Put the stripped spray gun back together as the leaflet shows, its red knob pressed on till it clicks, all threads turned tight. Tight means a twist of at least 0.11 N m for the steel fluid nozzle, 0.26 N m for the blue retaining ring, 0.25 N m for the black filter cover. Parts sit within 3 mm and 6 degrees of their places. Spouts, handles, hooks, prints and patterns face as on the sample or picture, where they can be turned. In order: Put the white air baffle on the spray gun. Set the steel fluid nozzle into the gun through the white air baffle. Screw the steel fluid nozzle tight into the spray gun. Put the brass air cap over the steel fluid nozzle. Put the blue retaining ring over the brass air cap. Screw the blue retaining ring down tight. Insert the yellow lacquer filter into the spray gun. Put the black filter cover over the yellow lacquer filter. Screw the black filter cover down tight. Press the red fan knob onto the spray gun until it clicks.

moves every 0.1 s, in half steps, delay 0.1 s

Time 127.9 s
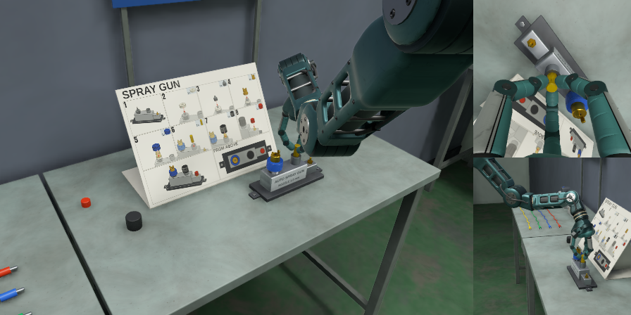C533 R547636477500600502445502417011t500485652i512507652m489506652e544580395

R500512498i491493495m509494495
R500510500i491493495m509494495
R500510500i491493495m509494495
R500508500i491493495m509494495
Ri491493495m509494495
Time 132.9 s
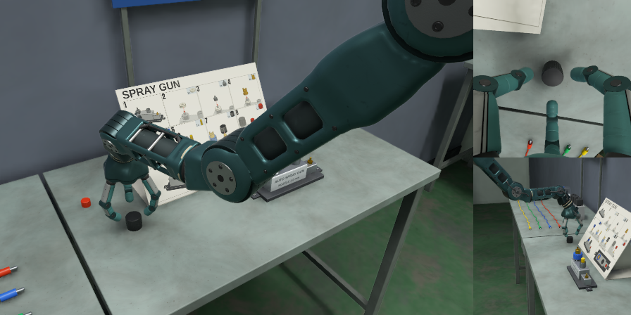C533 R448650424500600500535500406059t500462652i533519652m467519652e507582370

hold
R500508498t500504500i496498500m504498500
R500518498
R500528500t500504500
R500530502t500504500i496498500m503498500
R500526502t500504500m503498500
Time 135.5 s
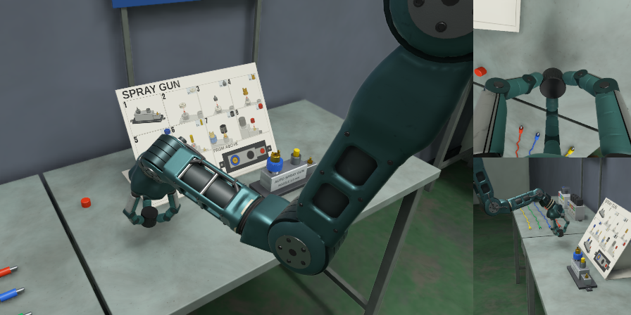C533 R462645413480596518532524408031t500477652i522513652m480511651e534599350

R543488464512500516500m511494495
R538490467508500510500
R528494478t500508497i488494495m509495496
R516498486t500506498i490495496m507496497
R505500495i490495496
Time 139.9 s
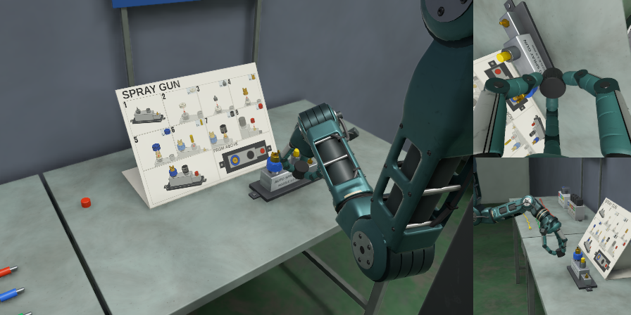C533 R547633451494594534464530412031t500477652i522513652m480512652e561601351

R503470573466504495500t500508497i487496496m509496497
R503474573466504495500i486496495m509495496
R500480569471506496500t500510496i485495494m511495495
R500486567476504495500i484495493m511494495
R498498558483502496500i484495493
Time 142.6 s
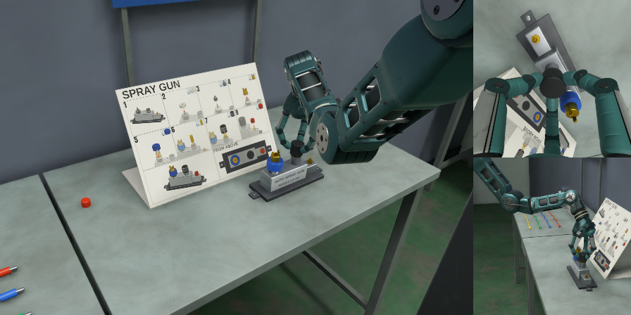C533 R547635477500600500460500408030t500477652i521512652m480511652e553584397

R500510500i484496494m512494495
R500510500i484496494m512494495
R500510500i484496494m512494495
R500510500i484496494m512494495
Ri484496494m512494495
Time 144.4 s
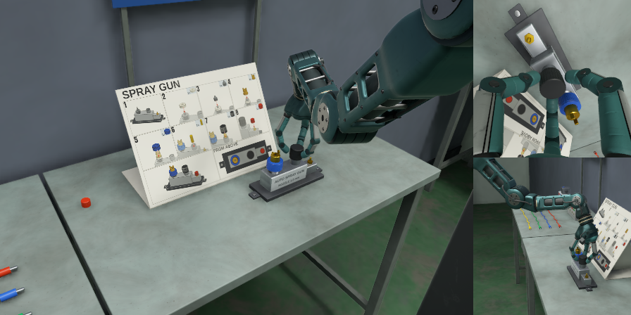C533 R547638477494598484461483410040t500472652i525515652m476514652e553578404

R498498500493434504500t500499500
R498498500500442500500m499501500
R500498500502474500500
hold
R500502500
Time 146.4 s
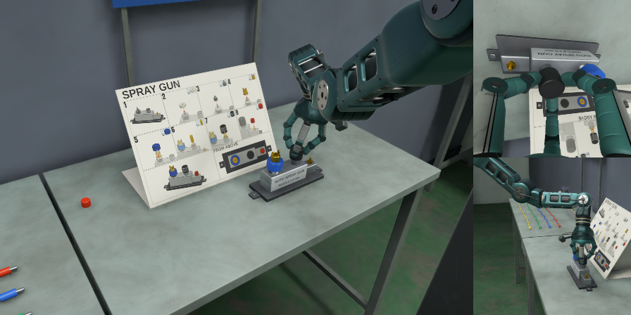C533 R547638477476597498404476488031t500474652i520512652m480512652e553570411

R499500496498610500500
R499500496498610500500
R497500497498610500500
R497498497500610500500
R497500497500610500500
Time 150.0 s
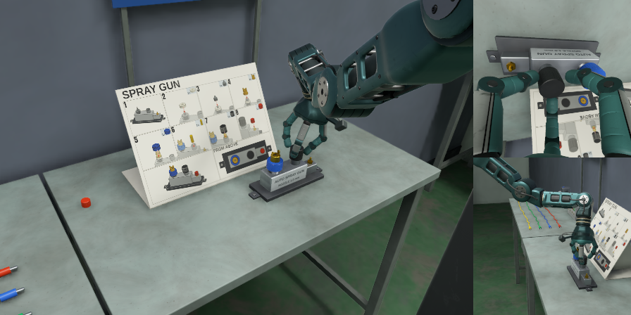C533 R547638477477597493407476472043t500470652i526515652m474515653e553569412

R498500502500388500500
R498500502500388500500
R498500500500388500500
R498502500502396500500
R498500502502434500500
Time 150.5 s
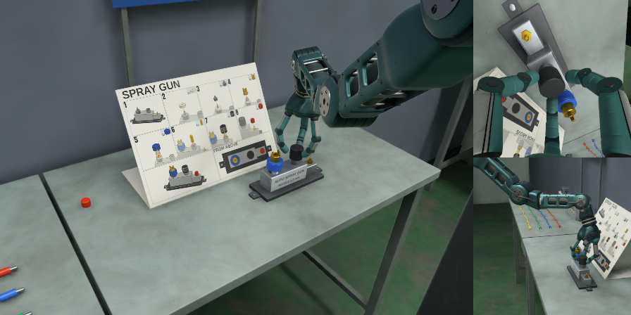C533 R547638477494597476475476406043t500470652i526515652m474515653e554573409

R500500500500474500500
hold
hold
R502500498500504502500t500502501i498499500m503498500
R502500498500506502500t500504501i496498500m505497500
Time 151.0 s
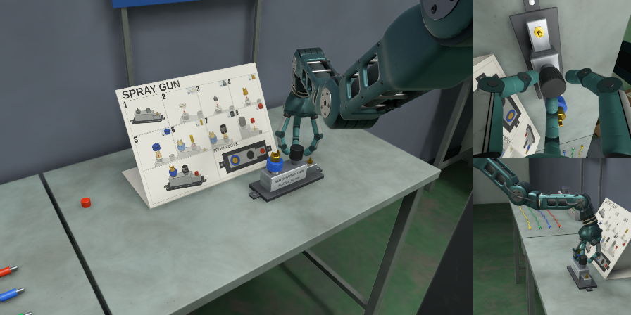C533 R547638478499597476494476403042t500470652i526515652m475515653e555573409

R502500500500514500500t500504500m505497500
R500500500500528500500t500506500i496498500m505497500
R502500500500560500500t500501500i496498500m505497500
R503500497500592500500t500502499i499499499m502499499
R503500497498608498500t500506497i494496497m507496496
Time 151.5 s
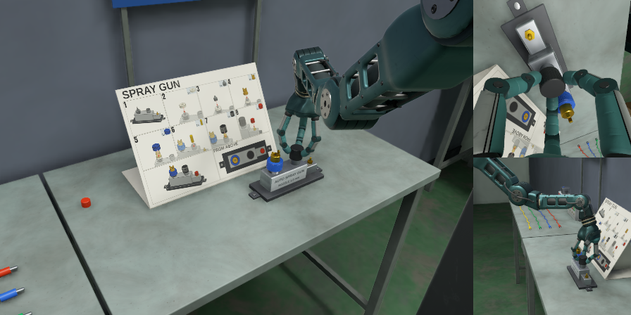C533 R547638477490597478463476410033t500474653i522513653m480512654e555573409

R502502498498610498500t500511496i489494495m512493494
R501500496500610500500t500513495i487492494m515491492
R501500496502612500500m514492493
R501500494500610500500
R499498494498610500500
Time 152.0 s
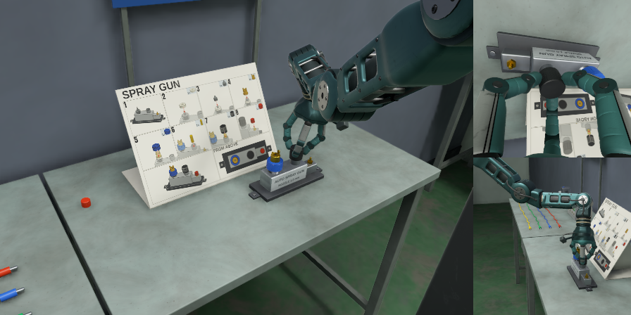C533 R548639477476597496404476483031t500475652i521512652m480511652e553571411

R499498494498610500500
R497500495498610500500
R497498495500610500500
R497498495500610500500
R495498497500610500500
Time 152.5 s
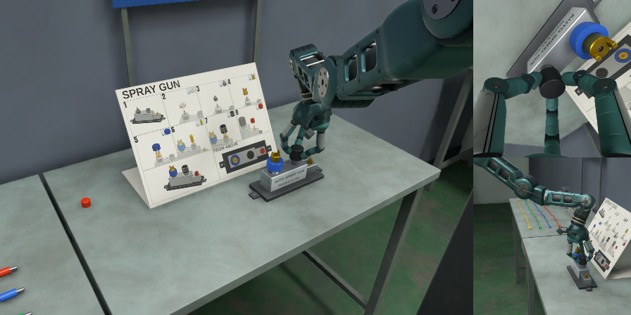C533 R548639477484597518434476571031t500475652i520512652m480512652e553566415

R495498497500610502500
R495498497500610502500
R494498499500610502500
R494498499500612502500
R494498499500604502500
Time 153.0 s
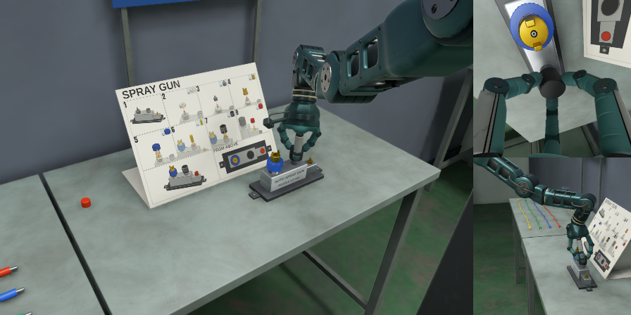C533 R547639477507597523525476594031t500476652i521512652m480512652e555564416

R496498499500566502500
hold
R498498498502504500500
hold
hold
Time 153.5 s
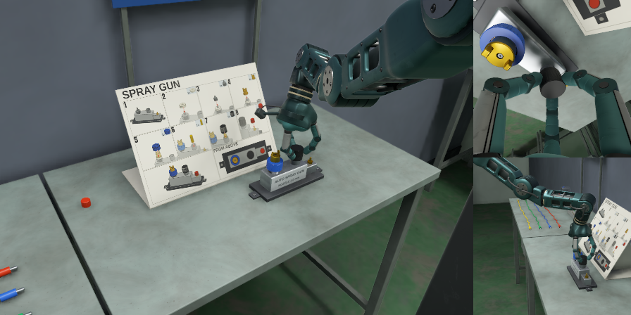C533 R547639477515597518559476577031t500476652i521512652m480511652e556566415

R500498498500500500500
hold
hold
hold
R498498498502496500500t500509496i489494495m512492494
R498498498502492500500t500504499i495497498m505497498
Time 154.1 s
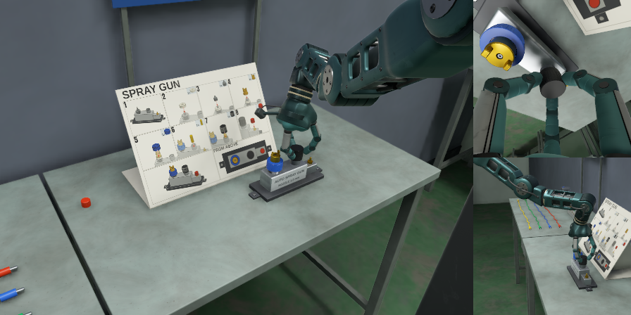C533 R547639477515597518560477577031t500476652i521512652m480511652e556565415

R498498498502488502500t500499500i501500500m499500500
R498498498502480502500
R500500500502446500500t500498500i501501500m499501500
R502500502502410500500t500497500i501501500m499501500
R502500502500392500500t500496500i503502500m497501500
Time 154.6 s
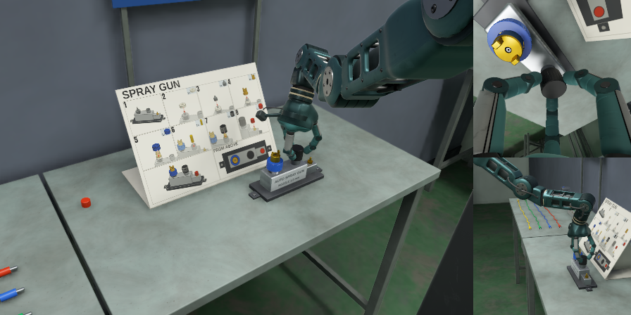C533 R547639476510597521543476587035t500475652i523513652m478513653e555566415

R504500501500388500500i502501500m498501499
R504498501500388498500m498501499
R502498502500388498500m498501500
R500500502500388500500
R500500502500388500500i501500500
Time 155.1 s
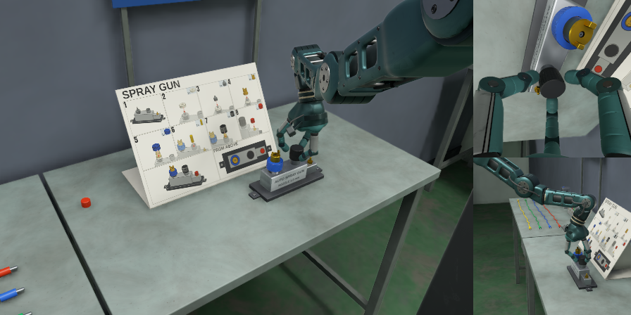C533 R548638477488597520450476583041t500471652i525514652m475514652e554565416

R500500502500388500500
R500500502500388500500
R501500504500388500500
R498500502500388500500
R498500502502388500500
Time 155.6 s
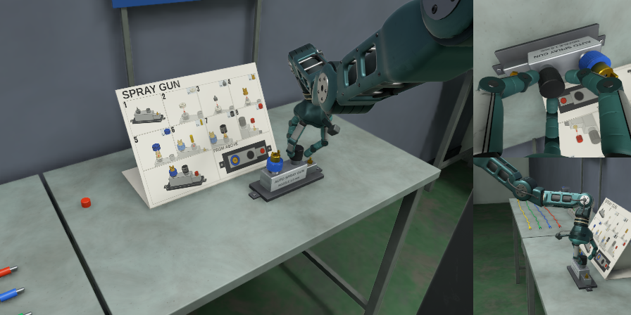C533 R548638477476597500403476501042t500471652i526515652m474515653e553568413

R498500502502388500500
R498500500500388500500
R498500500500388500500
R498502500500388500500
R498500502500396500500
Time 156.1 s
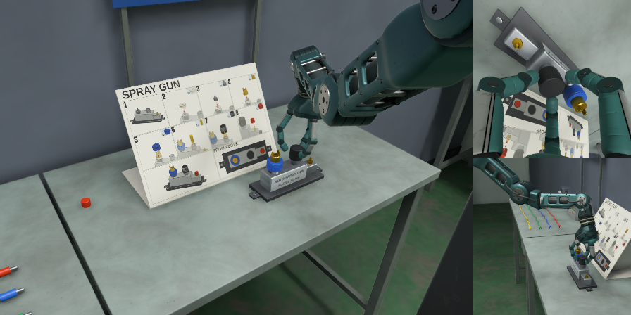C533 R547638477487597479449476418042t500471652i526515652m474515653e554572409

R500500502502434500500
R500500500502474500500
R502500498500496500500
hold
R500500500
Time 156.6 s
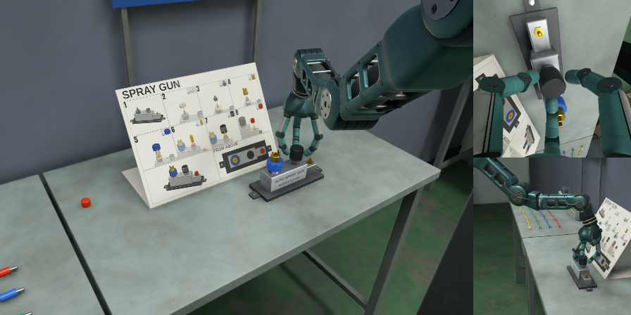C533 R547638477499597476495476403042t500471652i526515652m474515653e555574409

hold
Rt500505500i496498500m505497500
R500500500500504500500
R500500500500510500500t500505500i496498500m505497500
R502500500500518500500t500499500i496498500m505497500
R502500498500542500500t500499500i499500500m502499500
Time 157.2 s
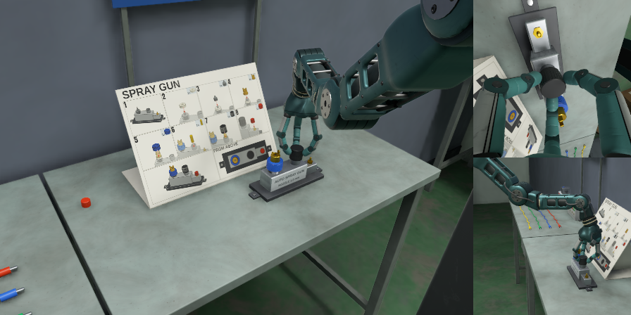C533 R547638478498597477491476403034t500475653i523513653m479512653e555573409

R503500497500578500500t500505498i495497497m506497497
R503500497500602500500t500510497i491495496m510494495
R503500497500610500500t500512496i488493495m512493494
R502500498500612500500t500513495i488492494m513492493
R501500496500610500500m513492493
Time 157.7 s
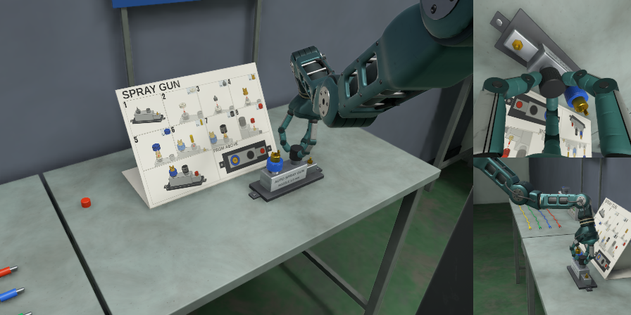C533 R547639477483597483431476432031t500475652i521512652m480511653e554572409

R501500496498610500500m513492493
R499500494498610500500t500511496
R499498494500610500500
R499498494500610500500
R497498495498610500500
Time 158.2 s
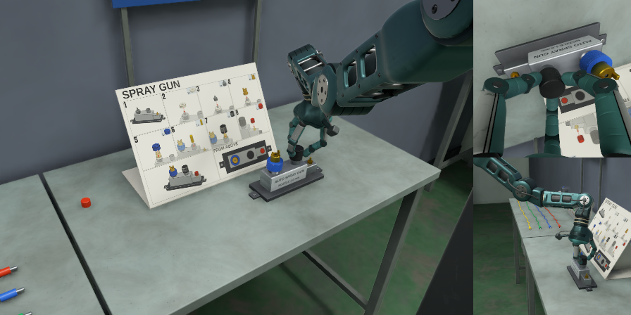C533 R548639477477597506405476522031t500475652i520512652m480511652e553568413

R497500495498610500500
R497498497500610502500i489493495m513491493
R495498497500610502500i489492495m513491493
R495498497500610502500i489492495m513491493
R496498499500610500500i489492495m513491494
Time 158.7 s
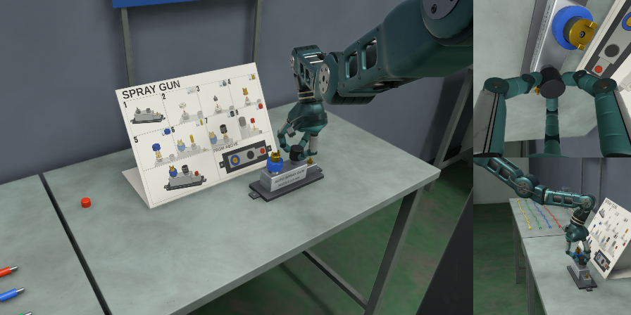C533 R548639477492597523467476591031t500476652i520512652m480512652e554564416

R494500499500610500500i489492495m513490494
R494500501500610502500i489492494m513490493
R496498499502588502500i489492495m513490493
R498498498502546502500i489492495m513490493
Ri488492495m513490493
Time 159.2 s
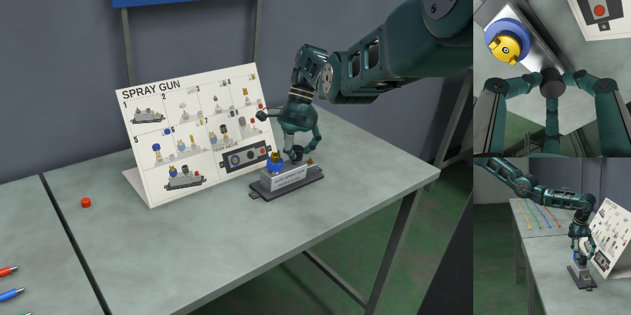C533 R547639477514597519555476580031t500476652i521512652m480512653e555565415

Ri488492494m513490493
Ri488492494m513490493
R500498498500500500500i488492494m513490493
Ri488492494m513490493
Ri488492494m513490493
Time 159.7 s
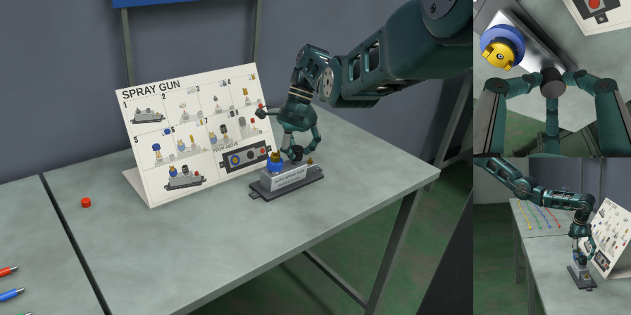C533 R547639477514597518560477577031t500476652i521512652m480512652e556566415

Ri488492494m513490493
R500498498502498500500t500506498i493495497m508494496
R498498498502494500500t500501500i499499500m501499500
R498500498502490500500t500499500i501500500m499500500
R498500500502488500500t500499500i501501500m499501500
R500500500502472500500t500498499i501501499m499501499
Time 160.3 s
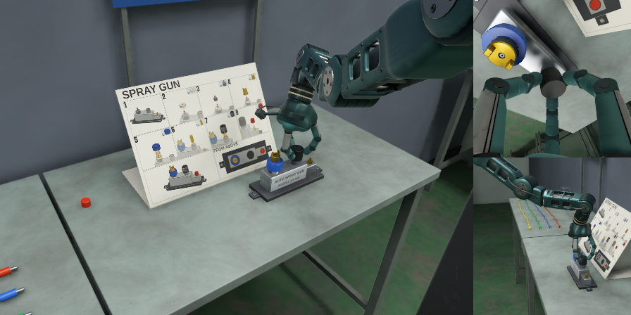C533 R547639477514597519558477578033t500476652i522513653m479512653e556566415

R502500502502436500500t500497500i502501500m498501500
R502500502502404500500t500497500i503501500m498501500
R502498502500390500500i502501500m498501500
R504500501500388498500m498501500
R504498501500388498500t500499500
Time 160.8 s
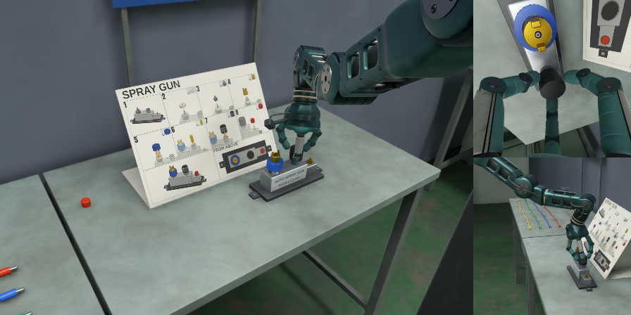C533 R547639477500597524501476597040t500472652i525515652m476514653e555565416

R502498502500388500500t500499500
R500500502500388500500t500499500
R500502502500388500500
R500500502500388500500
R500500502500388500500
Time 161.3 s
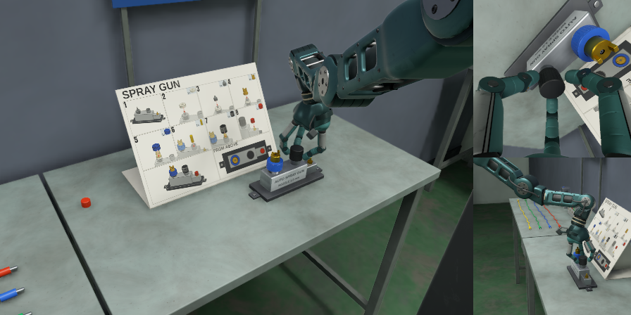C533 R548639477479597513418476552042t500471652i525515652m475515653e553566415

R500500502500388498500
R498500502500388500500
R499500504502388500500
R498500502502388500500
R498500500500388500500
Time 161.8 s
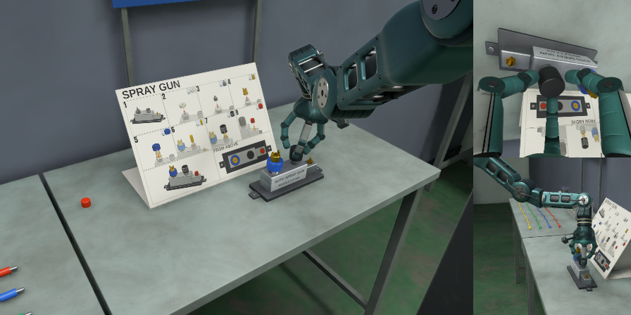C533 R547639477478597489413476457042t500471652i525515652m475515653e553570411

R498500500500388500500
R498500500500388500500
R498500502500406500500
R500500502502446500500
hold
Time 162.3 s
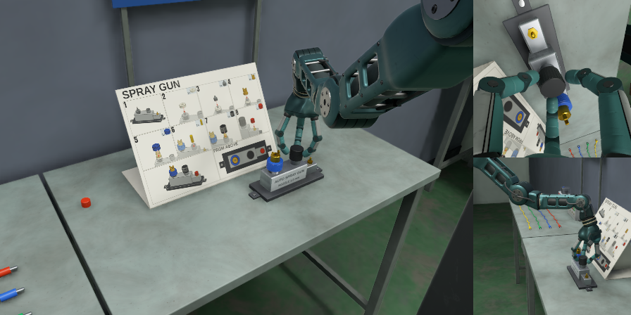C533 R547639477497597476487476404042t500471652i525515652m475515653e555573409

hold
hold
hold
R500500500498502500500t500501500i499499500m502499499
R500500500498506500500t500504500i496498500m505497499
R500500500500514500500m505497500
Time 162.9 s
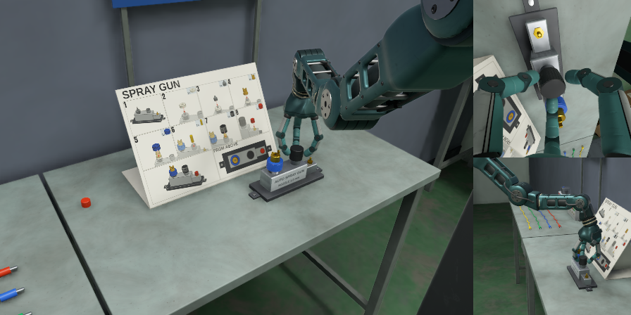C533 R547639477499597476494476403042t500471652i525515652m475514653e555573409

R500500498500528500500t500504500i496498500
R502500498500560500500t500504500i496498500m504498500
R503500497500592500500t500502500i497498499m503498499
R503500497500608500500t500506497i492496496m508496496
R501500496500610500500t500510495i488493494m513493493
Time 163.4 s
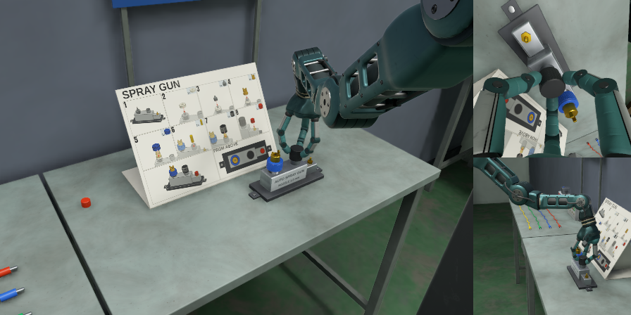C533 R547639477489597479454476414033t500474653i522512653m479512653e554573409

R501500496500610500500t500511495i488493494m513492493
R501500496500610500500
R501498496500612500500
R499498496498612500500
R499498496498610500500
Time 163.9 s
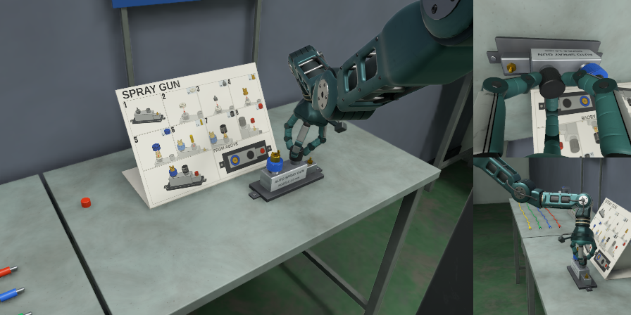C533 R548639477476597499403476492031t500475652i520512652m480511652e553570412

R499498494498610500500
R497498495500610500500
R497498495500610500500
R495498497500610500500
R495498497498610500500
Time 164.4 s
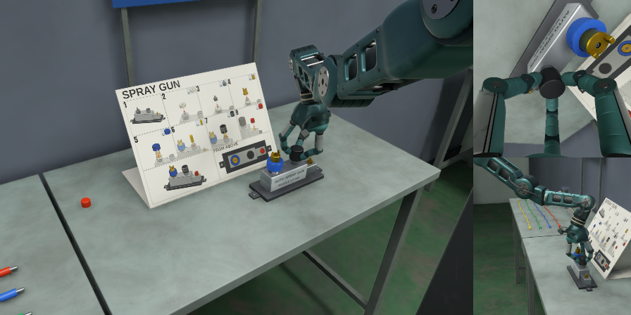C533 R548639477486597520442476578031t500475652i520512652m480512652e553565415

R495498497500610502500
R496498499500612502500
R496498499500610502500
R496498499500604500500
R496498499500566500500
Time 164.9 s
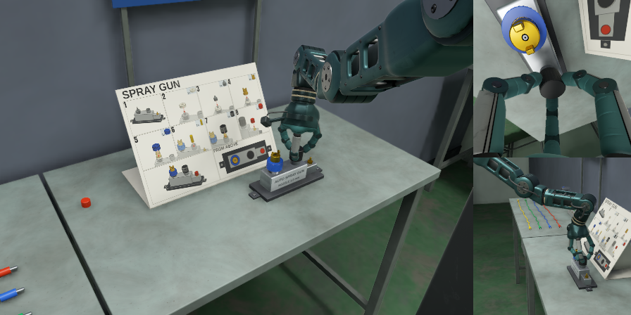C533 R547639477509597522534476591031t500476651i520512652m480512652e555564416

R498498498500526502500i488493495m512491494
R498498498t500509497m512491494
Rm512491494
R500498498500500500500m512491494
Rm512491493
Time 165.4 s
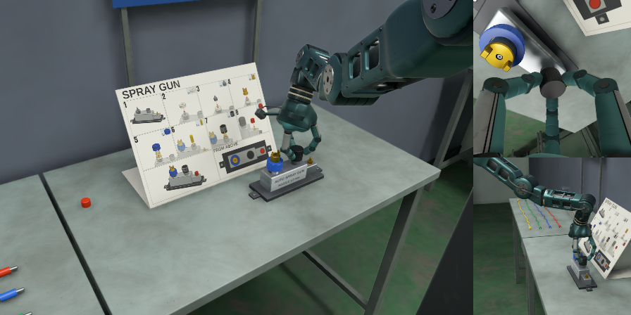C533 R547639477514597518560477577031t500476652i521512652m480512652e556565416

Ri488492494m512491494
Ri488492494m512491494
Rt500508497i489493495m510493495
R498498498502496500500t500503499i496497498m504497498
R498498498504492499500t500499500i501500500m499500500
R498498498504490499500t500499500
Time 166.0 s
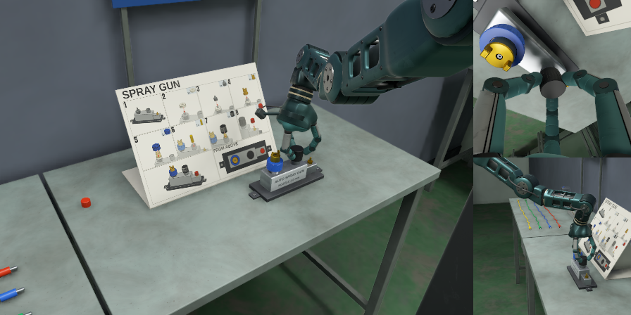C533 R547639477514597517559478577031t500476652i521512652m480512652e556565416

R498500500502486500500t500498500i501501500m499501500
R500500502500454500500t500497500i501501500m499501500
R502500502502416500500i502501500m498501500
R504500501502394500500
R504500499500390500500
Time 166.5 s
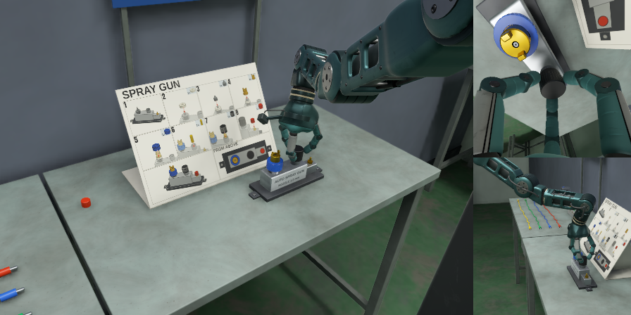C533 R547639477507597523529476593038t500472652i524514652m477513652e555564416

R504498501500388498500t500499500m499501500
R502498502500388498500i501501500
R500500502500388500500t500499500m499501500
R500500502500388500500
R500500502500388500500
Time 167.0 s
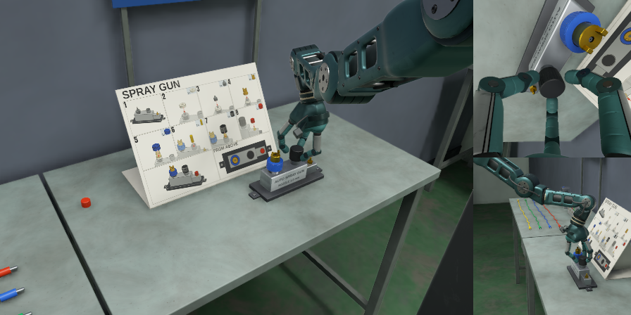C533 R548639477484597518437476574041t500471652i525515652m475514653e554565416

R500500502500388500500
R500500502500388500500
R500500502500388498500
R498500502500388500500
R498500502500388500500
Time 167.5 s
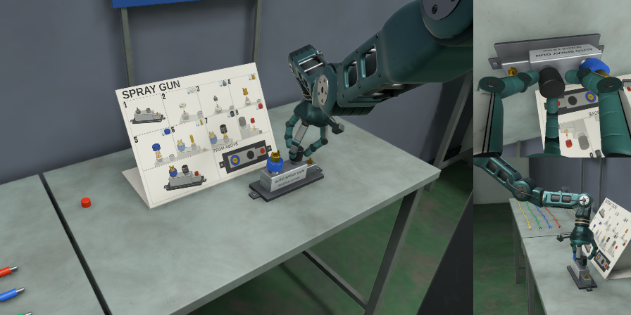C533 R548639477476597496404476485042t500471652i526515652m475515653e553569412

R498502500500390500500
R498500502502388500500
R498500500502388500500
R498500500500392500500
R498500500500426500500
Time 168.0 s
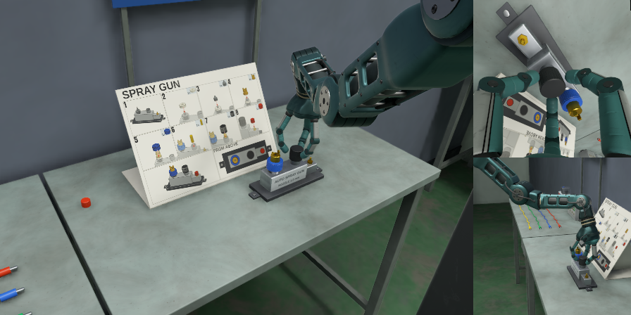C533 R547639477491597478462476411042t500471652i526515652m475515653e554573409

R500500502500468502500
hold
R502500500500500500500
hold
Rt500501500i499499500m502499500
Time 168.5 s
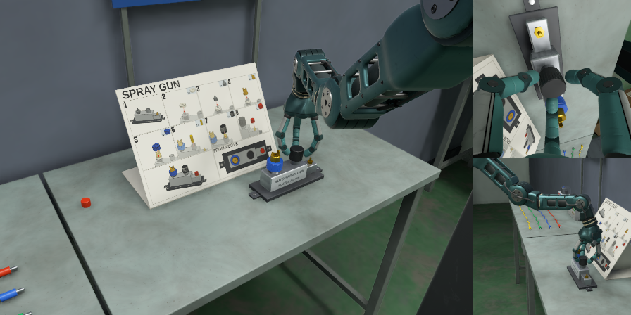C533 R547639478498597476494476403042t500471652i526515652m475515653e555573409

R500500498500502500500t500504500i496498500m504497500
R500500498500504500500
R500500500500512500500t500504500i496498500m505497500
R500500500500524500500t500499500i496498500m505497500
R502500498500554500500t500499500i499500500m501500500
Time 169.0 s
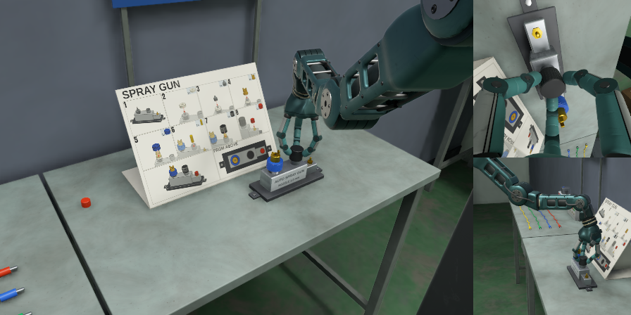C533 R547639478497597476488476404034t500474652i522513653m479512653e555573409

R503500497500586500500t500504499i495497498m505497498
R504500499500606500500t500510497i490494495m510494495
R502500500500610500500t500513496i487492494m514492493
R502500498500612500500
R501500496500610500500t500511496
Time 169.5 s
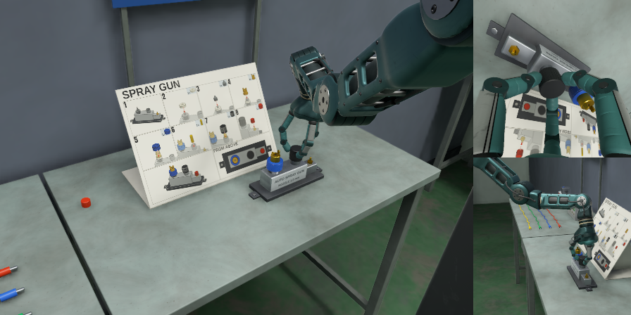C533 R547639477480597486421476443031t500475652i520512652m480511652e554572410

R501500496498610500500t500510496
R499500496498610500500m513492493
R499500496498610500500
R499498496500610500500
R499498496500612500500
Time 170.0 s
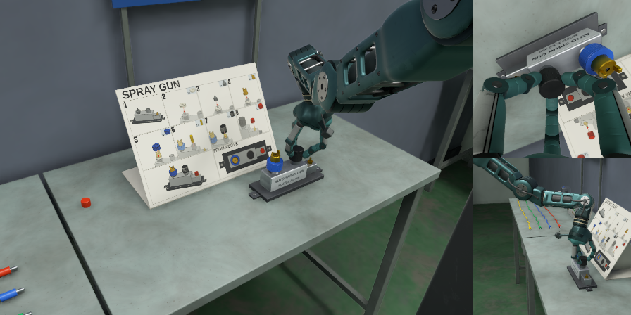C533 R548639477478597509410476536031t500475652i520512652m480511652e553568413

R497500497500612500500
R497500497500610500500
R495498497500610502500
R495498497500610502500
R496498499500610502500i489493494m513491493
